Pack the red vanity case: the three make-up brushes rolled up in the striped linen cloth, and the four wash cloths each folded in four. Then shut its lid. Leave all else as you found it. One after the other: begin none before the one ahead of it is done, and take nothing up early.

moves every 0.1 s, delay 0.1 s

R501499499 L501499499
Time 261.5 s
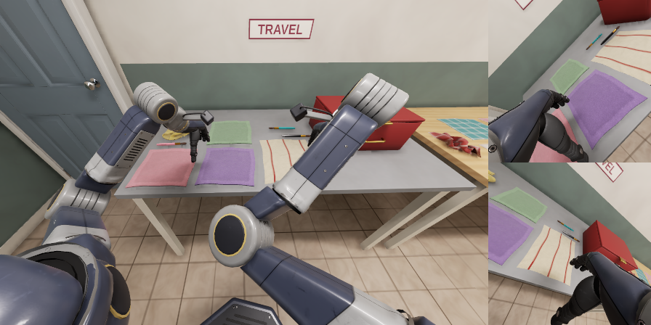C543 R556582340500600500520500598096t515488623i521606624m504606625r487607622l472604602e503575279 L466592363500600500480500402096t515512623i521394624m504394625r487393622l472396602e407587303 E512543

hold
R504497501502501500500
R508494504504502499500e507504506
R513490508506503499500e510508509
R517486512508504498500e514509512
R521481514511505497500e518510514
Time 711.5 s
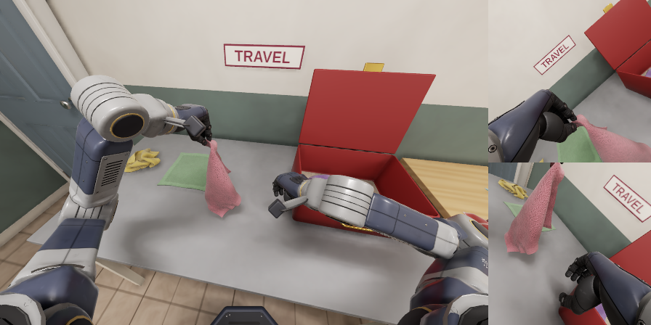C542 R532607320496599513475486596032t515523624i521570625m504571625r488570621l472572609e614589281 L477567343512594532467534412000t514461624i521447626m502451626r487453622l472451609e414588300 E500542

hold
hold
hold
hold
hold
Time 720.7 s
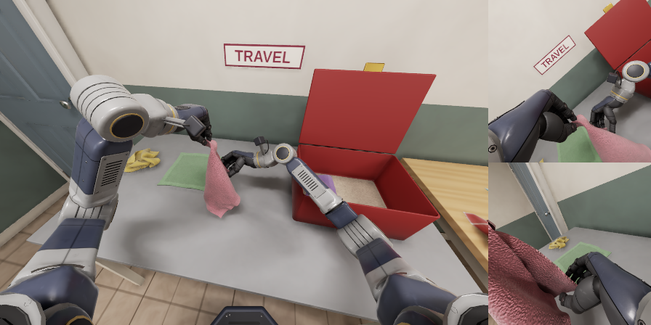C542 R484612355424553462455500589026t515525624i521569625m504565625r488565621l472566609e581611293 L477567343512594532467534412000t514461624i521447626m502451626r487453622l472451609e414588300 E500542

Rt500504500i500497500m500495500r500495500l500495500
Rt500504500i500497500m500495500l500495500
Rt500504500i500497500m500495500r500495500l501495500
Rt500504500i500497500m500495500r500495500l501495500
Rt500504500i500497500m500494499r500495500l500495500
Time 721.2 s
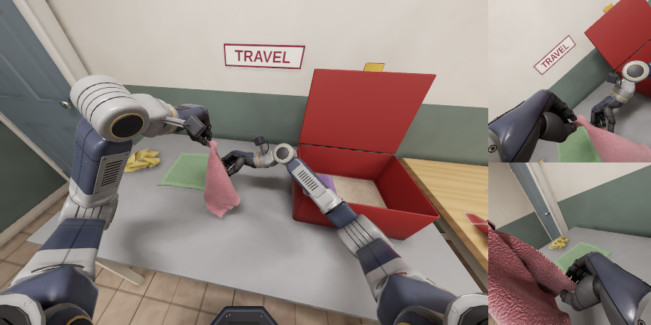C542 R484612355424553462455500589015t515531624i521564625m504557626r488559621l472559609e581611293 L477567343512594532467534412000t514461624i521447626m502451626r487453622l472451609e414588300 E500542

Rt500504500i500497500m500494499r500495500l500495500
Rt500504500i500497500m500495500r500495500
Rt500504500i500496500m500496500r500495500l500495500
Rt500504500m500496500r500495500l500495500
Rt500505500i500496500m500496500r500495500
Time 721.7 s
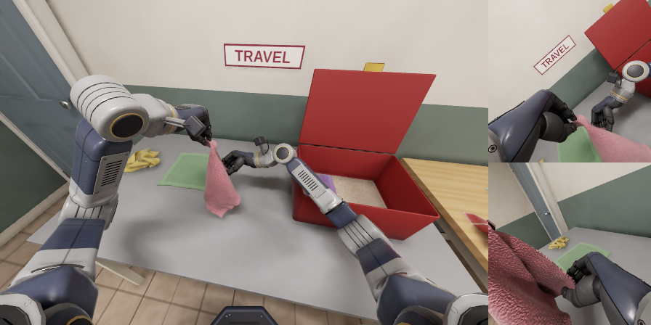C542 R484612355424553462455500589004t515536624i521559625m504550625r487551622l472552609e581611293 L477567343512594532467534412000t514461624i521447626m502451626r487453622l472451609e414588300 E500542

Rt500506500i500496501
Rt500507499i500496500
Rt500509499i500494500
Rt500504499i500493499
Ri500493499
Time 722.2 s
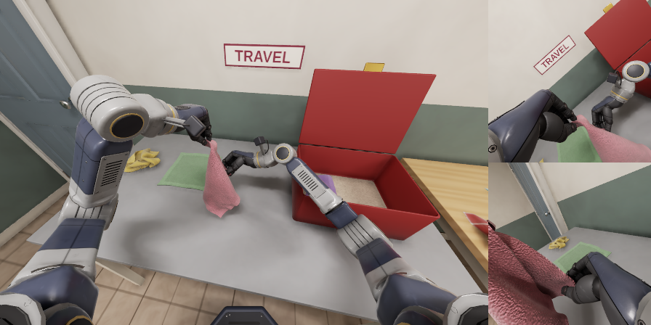C542 R484612355424553462455500589001t515537626i521555626m503550627r487547622l472549609e581611293 L477567343512594532467534412000t514461624i521447626m502451626r487453622l472451609e414588300 E500542

Ri500492498
Rt501519494i499492497m501493497
Rt503532487i498486494m501490495
Rt505543479i498481491m502487493
Rt505541479i498481490
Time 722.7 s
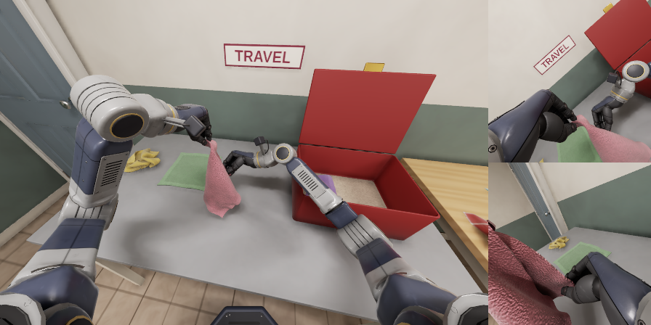C542 R484612355424553462455500589000t515537626i520552626m502550627r487547622l472549609e581611293 L477567343512594532467534412000t514461624i521447626m502451626r487453622l472451609e414588300 E500542

hold
Ri499480490
hold
hold
hold
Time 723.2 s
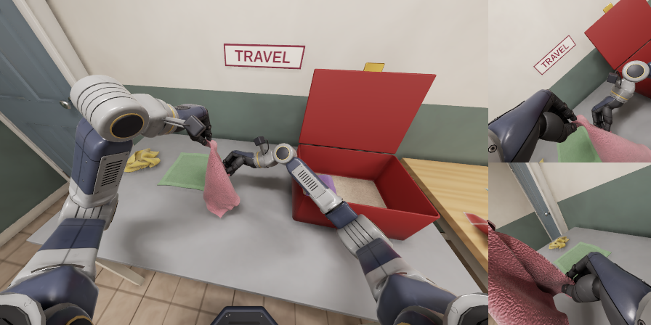C542 R484612355424553462455500589000t516540625i522553626m502548626r487547622l472549609e581611293 L477567343512594532467534412000t514461624i521447626m502451626r487453622l472451609e414588300 E500542

hold
hold
hold
hold
hold
hold
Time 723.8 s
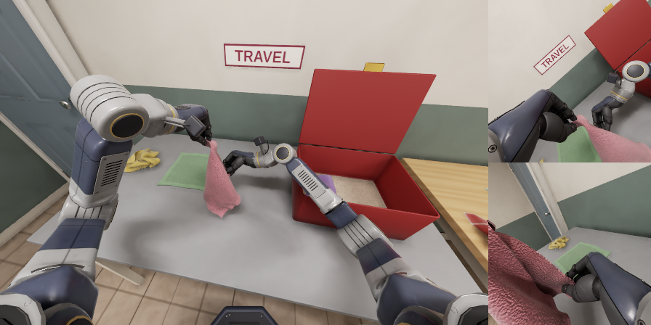C542 R484612355424553462455500589000t516540625i522553626m502548626r487547622l472549609e581611293 L477567343512594532467534412000t514461624i521447626m502451626r487453622l472451609e414588300 E500542

hold
hold
hold
R508498497502500498500e508496499 L498501499
R516496494504501495500 L496503499499499500500
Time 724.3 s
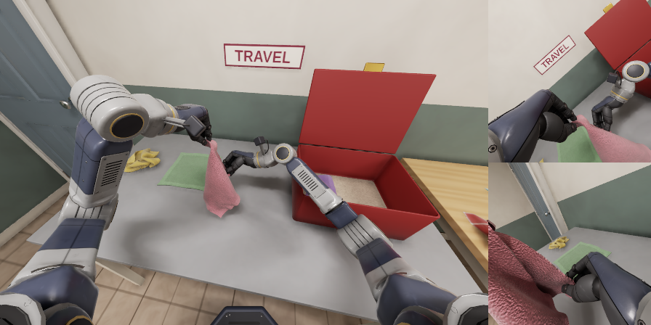C542 R485612355425554462455500589000t516540625i522553626m502548626r487547622l472549609e583610292 L477567343512594532467534412000t514461624i521447626m502451626r487453622l472451609e414589300 E500542

R523493492506502493500 L494504498
R526492490507502492500 L493505498499499500500
R526491490508502492500 L492506498499498500500
R524491491508502492500 L493507499
R521491492507502491500 L493508499499499501500
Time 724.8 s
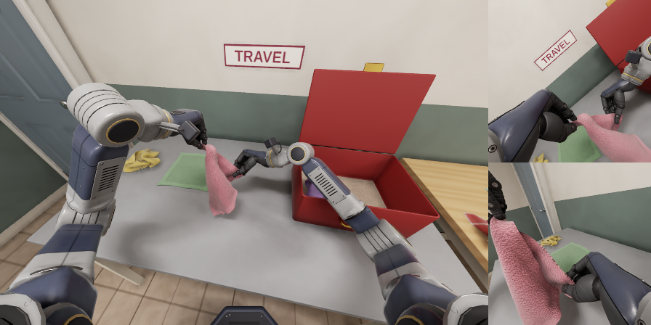C542 R499609351433569474459494591000t517540625i522553626m502548626r487547622l472549609e593609288 L473571342511595530470532410000t514461624i521447626m502451626r487453622l472451609e412592297 E500542

R518490492507502491500e516488498 L493508499499499501500
R515490492508503491500 L494507499499498500500
R512490492508503490500 L495507499499498500500
R510489492507504490500 L494508499499498501500
R509489492507504490500 L494508499499498501500
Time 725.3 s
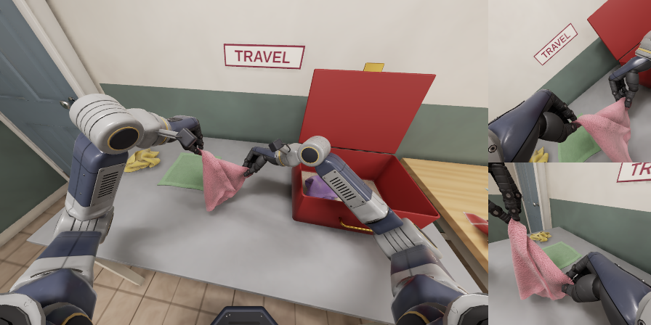C542 R507604348446583489463488592000t517540625i522553626m502548626r487547622l472549609e600603287 L470575343509595529472530409000t514461624i521447626m502451626r487453622l472451609e410596294 E500542

R508489493507504490500 L494508499
R508488493508505490500 L495508499499499500500
R507488493508505490500i497479490 L495508499498498500500
R506488494507504489500 L495508499499498501500
R505489494507504489500 L495509499499498501500
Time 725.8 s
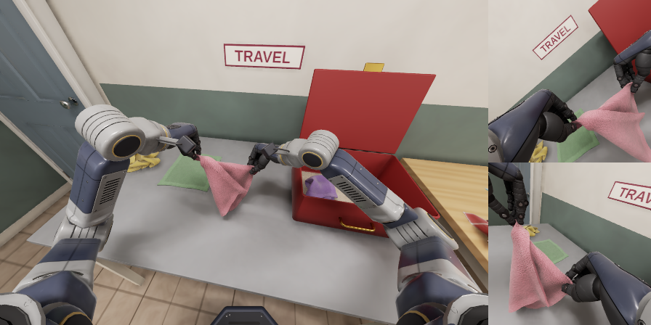C542 R512598345463593506468482593000t517541625i522554626m502547626r487547622l472549609e603594290 L467581343508596527474528407000t514461624i521447626m502451626r487453622l472451609e410600291 E500542

R504489494507505490500 L495509499499498501500
R504488495506506490500m503490494 L496509499500497501500
R504488496505506489500t503536481e496473513 L496509499500497501500e497505494
R503488496506505489500 L496509499499498500500m503511494
R503488496506505489500 L495509499499498500500
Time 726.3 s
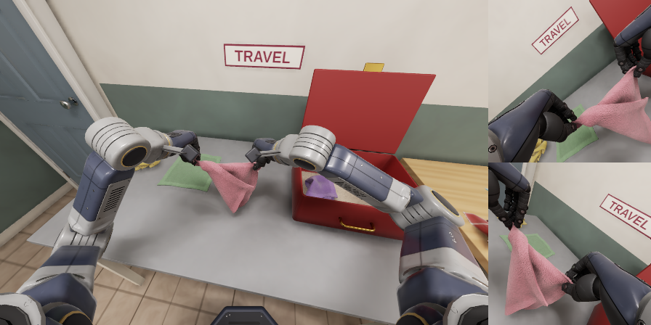C542 R514592343483596520473476593000t518543625i522555627m503547626r487547622l472549609e601581297 L466586342507596526478527406000t514461624i521447626m502451626r487453622l472451609e409603288 E500542

R503491496504505491500 L496507499500498501500
R502493498503503494500 L497505500500498501500
hold
R503498499500501499500
L497500499
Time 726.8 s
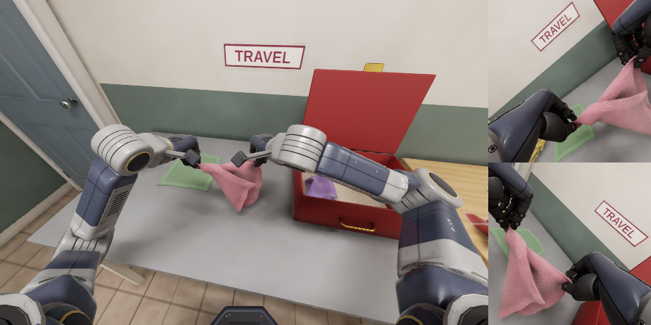C542 R514589342493596525475474593000t518543624i523556627m503547626r487547622l472549609e598575301 L466589343507596525479526406000t514461624i521447626m502451626r487453622l472451609e409605287 E500542

Rt502534481
R503500500
hold
hold
hold
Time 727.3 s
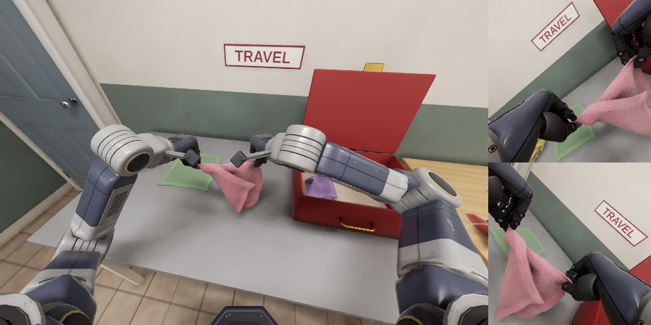C542 R514589342494596525475474593000t518543624i523556627m503547626r487547622l472549609e598575301 L466589342507596525479526406000t514461624i521447626m502451626r487453622l472451609e409605287 E500542

hold
hold
hold
hold
hold
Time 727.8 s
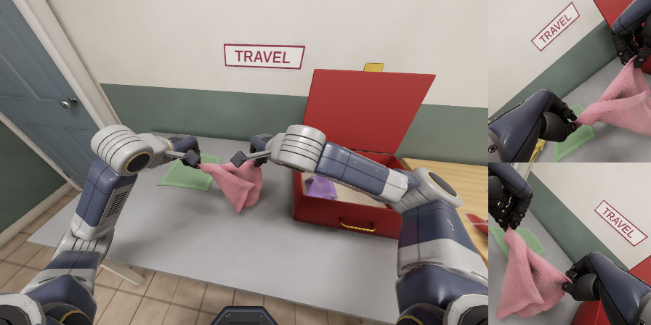C542 R514589342494596525475474593000t518543624i523556627m503547626r487547622l472549609e598575301 L466589342507596525479526406000t514461624i521447626m502451626r487453622l472451609e409605287 E500542

hold
R502495500 L496500500499500499500
R500491500 L496502500497501496500
R499487500 L496504500496503492500
R498484500 L496505501496504490500
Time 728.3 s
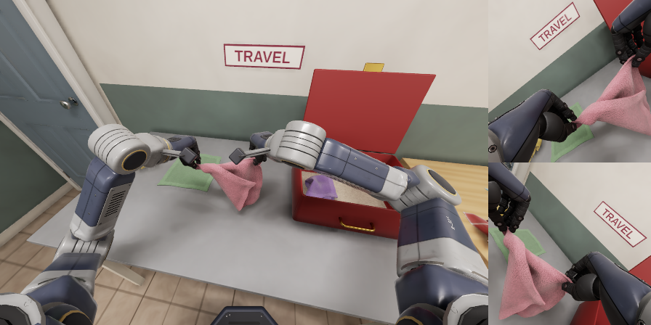C542 R513586342494597525475474593000t518543624i523556627m503547626r487547622l472549609e596573302 L466590342515597522479524405000t514461624i521447626m502451626r487453622l472451609e410608285 E500542

R497483500 L496505501495504490500
R497484500 L498506500495504490500
R496484500e494488504 L498506500495504489500
R496485500e493489504 L498506500495505489500
R496486499500501499500e492489505 L499508501494504489500
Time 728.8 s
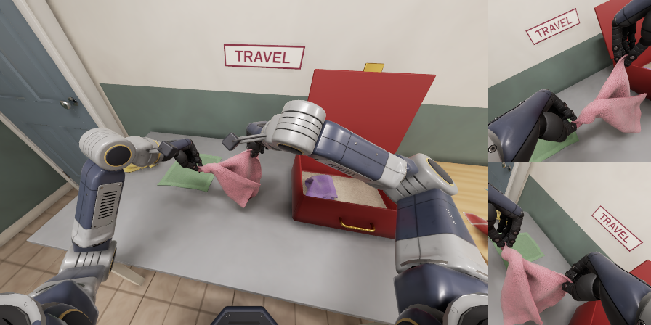C542 R511578343494597525475474593000t518543624i523556627m503547626r487547622l472549609e593568304 L466592343534593512476521405000t514461624i521447626m502451626r487453622l472451609e411614280 E500542

R495486499501502498500e492487505 L500508501494502489500
R495486499502501498500 L500508500493501489500
R495487499503501497500 L500509500493502489500
R494488499503501497500 L500509500494502490500
R494488499502501497500 L501510500494501490500
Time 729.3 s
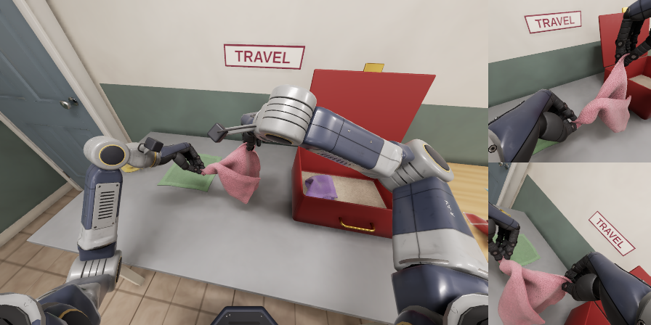C542 R507572343500596529476472593000t518543624i523556627m503547626r487547622l472549609e587560307 L468597343556583498475514404000t514460624i521447626m502451626r487453622l472451609e415620275 E500542

R494488499502501497500 L501510500493501489500
R494488499503501497500 L502510500493502490500
R496490499502501498500 L501509500495502492500
R498493499501501499500 L501507500496501495500
R500495499 L500505499498500498500
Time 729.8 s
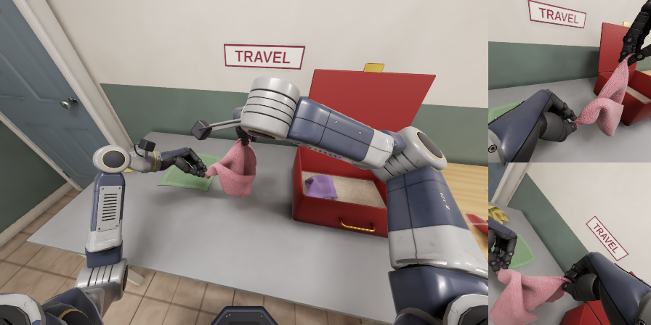C542 R504568343505594532476470592000t518543624i523556627m503547626r487547622l472549609e581555309 L470600343569571488475509404000t514460624i522446626m502451626r487453622l472451609e419624272 E500542

hold
L499502499
hold
hold
L500499499500500500500
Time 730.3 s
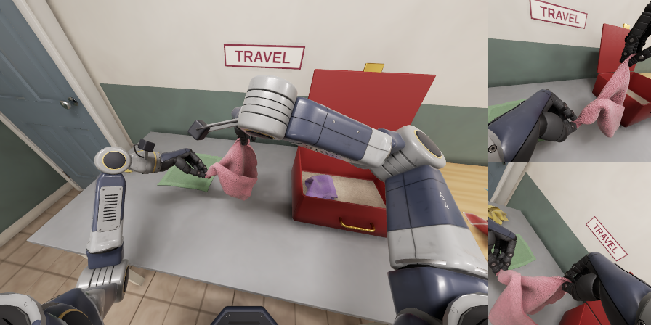C542 R504568343506594533476470592000t518543624i523556627m503547626r487547622l472549609e581555309 L470600343570570488475509404000t514460624i522446626m502451626r487453622l472451609e419625272 E500542

hold
R502496499500500500500 L500501499
hold
hold
Lt504474488i498516493m503505496r500495501l499495501
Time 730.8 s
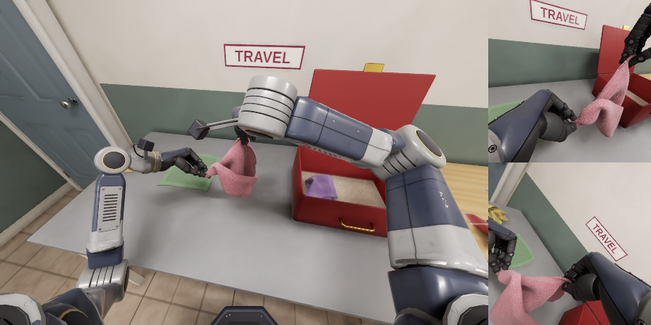C542 R504568343506594533476470592000t518543624i523556627m503547626r487547622l472549609e581554309 L470600343571570488475509404000t514460624i522446626m502451626r487453622l472451609e419625272 E500542

Lt502498497i499496499m502489499r499483501l498483502
Lt501519500i500482500m500475500r499474500l499476501
Lt501525500i500479499m501474500r500476499l501476499
Lt500526501i500478498m501482500r501485499
Lt500512500i500489499m501493499r501493499l502492499
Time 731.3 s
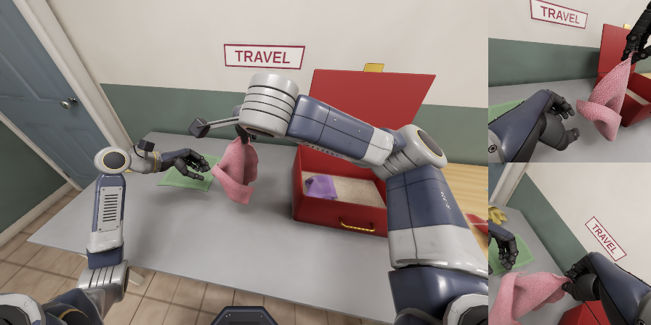C542 R504567343506594533476470592000t518543624i523556627m503547626r487547622l472549609e581554309 L470600343570570488475509404041t515481624i521426626m504424626r487425622l472424610e419625272 E500542

R500500499 Lt500503500i500497499
Li500501501m500499500
Lr500499500
Li500501500
hold
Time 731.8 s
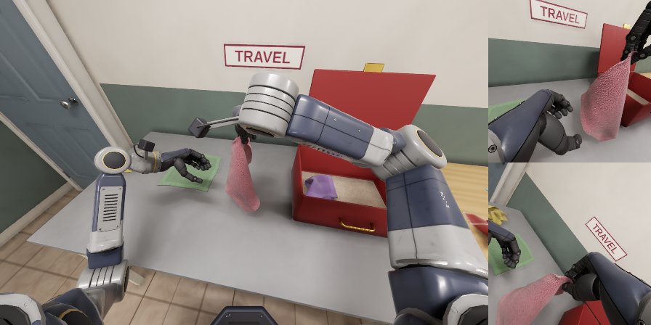C542 R504567343506594532476470592000t518543624i523556627m503547626r487547622l472549609e581554309 L470600343570570488475509404046t515484624i521422626m504423625r487422621l473421610e419625272 E500542

hold
hold
hold
L501499498500500501500
hold
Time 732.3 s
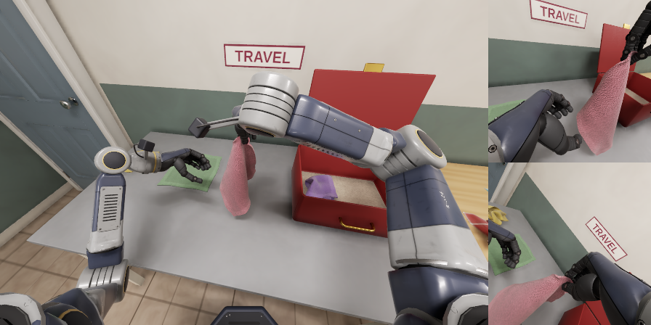C542 R504567343506594532476470592000t518543624i523556627m503547626r487547622l472549609e581554309 L470600343570571488475509404046t515484624i521423625m504423625r487422621l473421610e419625272 E500542

hold
hold
L497497500
L492494501
L488490502500501500500
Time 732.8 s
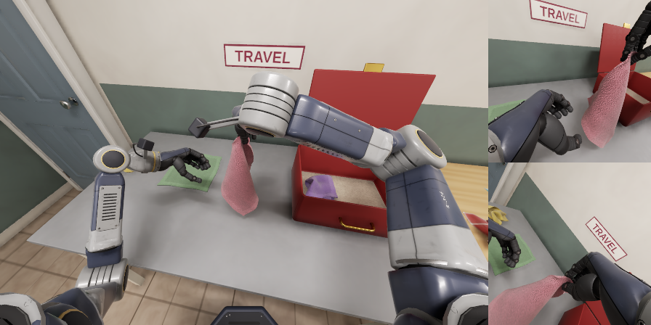C542 R504567343506594532476470592000t518543624i523556627m503547626r487547622l472549609e581554309 L468599343569571488475508404046t515484624i521423625m504423625r487422621l473421610e418624273 E500542

L487486502
L486485502
L487485502
L489488501500500499500
L493492500
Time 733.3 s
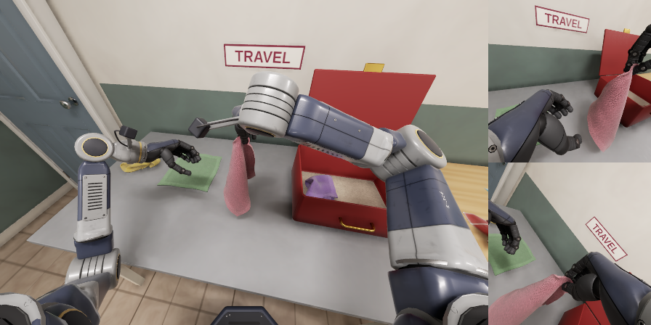C542 R504567343506594532476470592000t518543624i523556627m503547626r487547622l472549609e581554309 L461592345570571487474508404046t515484624i521423625m504423625r487422621l473421610e414618276 E500542

L497495500
hold
hold
hold
hold
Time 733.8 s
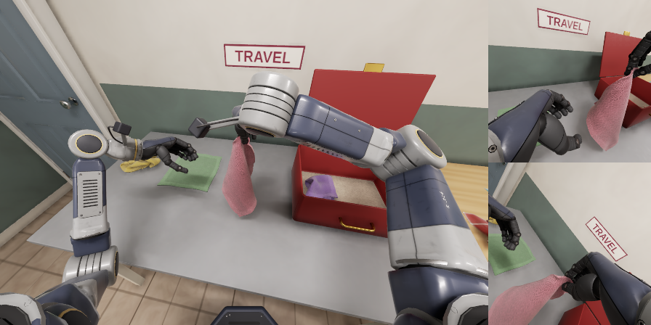C542 R504567343506594532476470592000t518543624i523556627m503547626r487547622l472549609e581554309 L460591345570570487474508404046t515484624i521423625m504423625r487422621l473421610e413618277 E500542

hold
hold
hold
hold
hold
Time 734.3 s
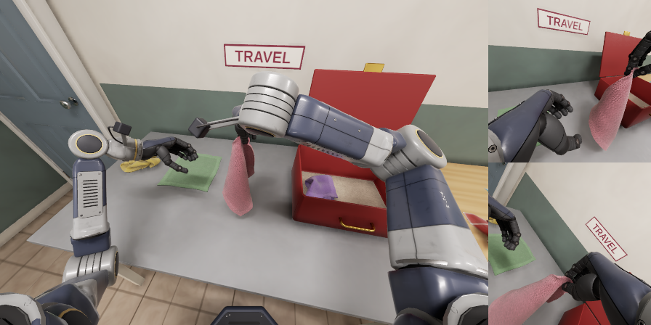C542 R504567343506594532476470592000t518543624i523556627m503547626r487547622l472549609e581554309 L460591345570570487474508404046t515484624i521423625m504423625r487422621l473421610e413618277 E500542

hold
hold
hold
hold
hold
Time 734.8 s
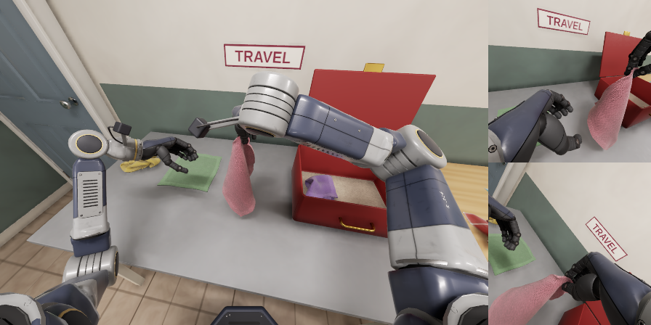C542 R504567343506594532476470592000t518543624i523556627m503547626r487547622l472549609e581554309 L460591345570570487474508404046t515484624i521423625m504423625r487422621l473421610e413618277 E500542

hold
hold
hold
hold
hold
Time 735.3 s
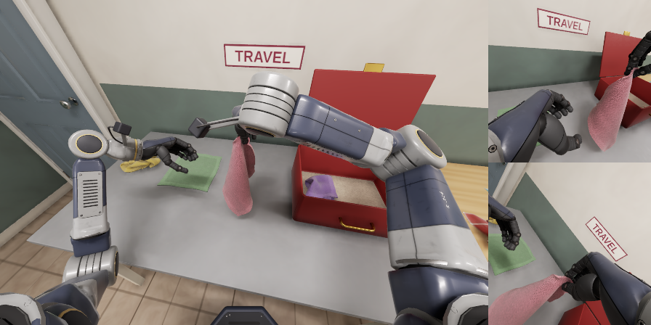C542 R504567343506594532476470592000t518543624i523556627m503547626r487547622l472549609e581554309 L460591345570570487474508404046t515484624i521423625m504423625r487422621l473421610e413618277 E500542

hold
hold
hold
hold
hold
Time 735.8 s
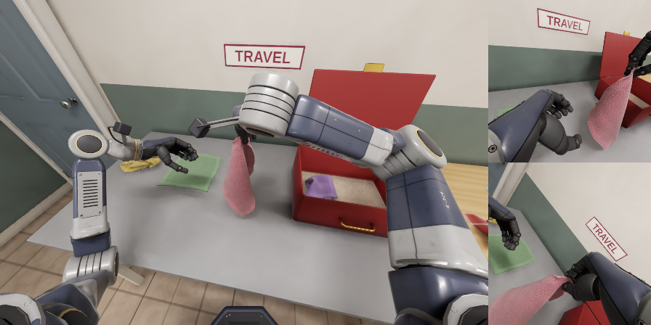C542 R504567343506594532476470592000t518543624i523556627m503547626r487547622l472549609e581554309 L460591345570570487474508404046t515484624i521423625m504423625r487422621l473421610e413618277 E500542

hold
hold
hold
hold
hold
